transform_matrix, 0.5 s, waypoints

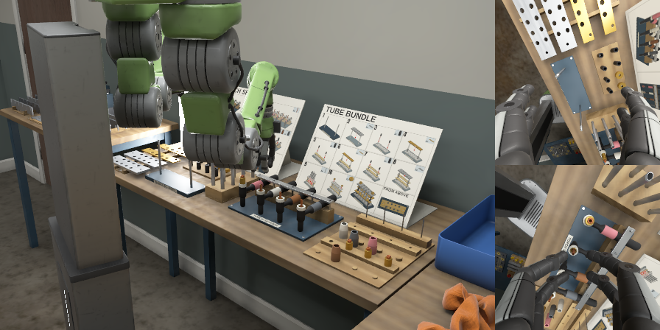R 419 182 1012, 0 1 -100, 72 70 1, 28, tips 19 -22 147, 18 22 146, -18 22 146, -18 -21 147. L 301 589 1068, 0 0 -100, 100 -9 0, 126, tips 18 74 147, 18 -74 147, -18 -74 147, -18 74 147. Base. Camera -263 -995 1529, 44 82 -35, 88 -48 0
right matrix: -0.697 0.717 0.004 0.419 0.717 0.697 0.007 0.182 0.002 0.007 -1.000 1.012; gripper: 0.028; thumb: 0.019 -0.022 0.147; index: 0.018 0.022 0.146; middle: -0.018 0.022 0.146; ring: -0.018 -0.021 0.147
left matrix: 0.090 0.996 -0.001 0.301 0.996 -0.090 0.000 0.589 0.000 -0.001 -1.000 1.068; gripper: 0.126; thumb: 0.018 0.074 0.147; index: 0.018 -0.074 0.147; middle: -0.018 -0.074 0.147; ring: -0.018 0.074 0.147
base: 0.000 0.000 0.000

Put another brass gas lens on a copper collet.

right matrix: -0.996 -0.088 0.000 0.469 -0.088 0.996 -0.003 0.055 0.000 -0.003 -1.000 1.004; middle: -0.018 0.021 0.147; ring: -0.018 -0.022 0.147
left matrix: 0.090 0.996 -0.001 0.302 0.996 -0.090 0.001 0.588 0.001 -0.001 -1.000 1.068
